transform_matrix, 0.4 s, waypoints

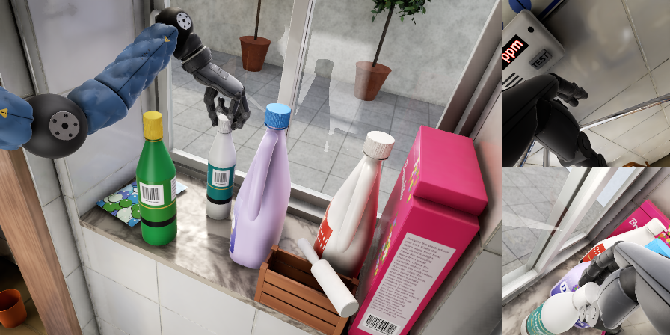R 601 -495 281, 3 -1 -100, 28 -96 2, 23, tips 8 26 122, 25 63 123, 6 68 123, -13 42 57. L 476 253 477, 0 0 -100, -100 0 0, 96, tips 17 13 122, 29 -106 123, 6 -107 125, -18 -107 121. Camera -23 -793 630, 78 28 -56, 40 -91 11
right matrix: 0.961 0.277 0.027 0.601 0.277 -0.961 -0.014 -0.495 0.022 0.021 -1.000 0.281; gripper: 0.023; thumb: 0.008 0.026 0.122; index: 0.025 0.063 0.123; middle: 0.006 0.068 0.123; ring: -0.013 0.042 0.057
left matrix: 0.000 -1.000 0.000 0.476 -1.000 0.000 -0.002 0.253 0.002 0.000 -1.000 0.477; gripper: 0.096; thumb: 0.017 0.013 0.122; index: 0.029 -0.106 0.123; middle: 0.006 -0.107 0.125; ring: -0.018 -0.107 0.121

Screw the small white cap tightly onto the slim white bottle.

right matrix: 0.950 0.312 0.001 0.598 0.312 -0.950 -0.001 -0.494 0.001 0.002 -1.000 0.275; gripper: 0.008; thumb: 0.019 0.062 0.108; index: 0.024 0.046 0.118; middle: 0.006 0.050 0.117
left matrix: 0.000 -1.000 -0.001 0.479 -1.000 0.000 0.000 0.251 0.000 0.001 -1.000 0.476
